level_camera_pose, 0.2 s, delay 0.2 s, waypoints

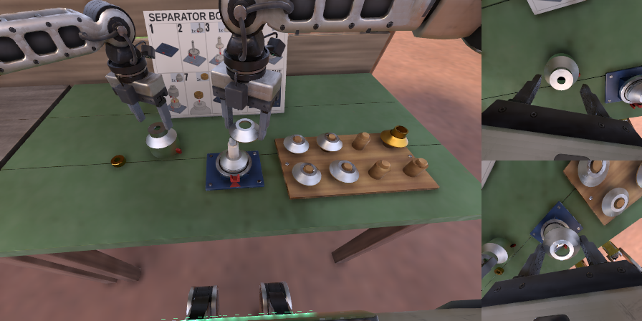R 9 273 306, 1 100 0, 89 -1 -46, 68. L -225 320 386, 0 100 0, 93 0 -36, 76. Base. Head -3 52. Camera 424, 0 78 62, 100 0 0
R502568326501600500589499454068 L444580347500600500593500464076 B500500500 E500500

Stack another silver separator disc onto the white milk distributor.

R495569325500600500589500454059
